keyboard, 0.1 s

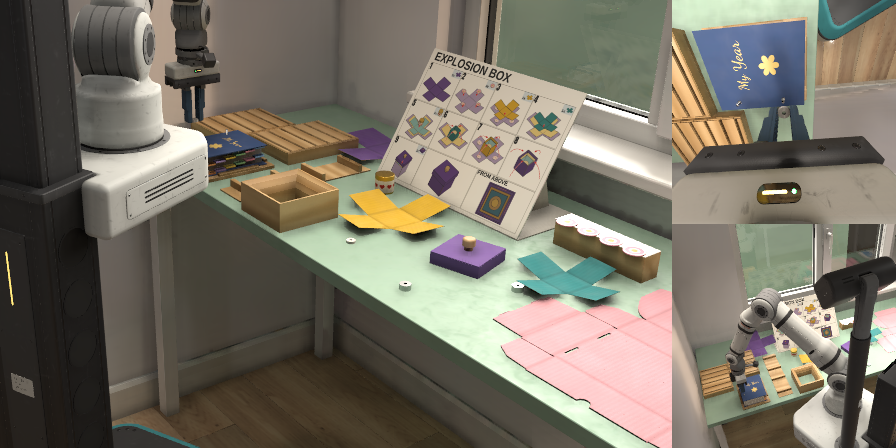R -295 633 2027, 0 100 0, -80 0 -60, 16. Base. Camera 713, 1 40 92, 100 -3 0

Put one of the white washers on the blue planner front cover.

> f3 x16
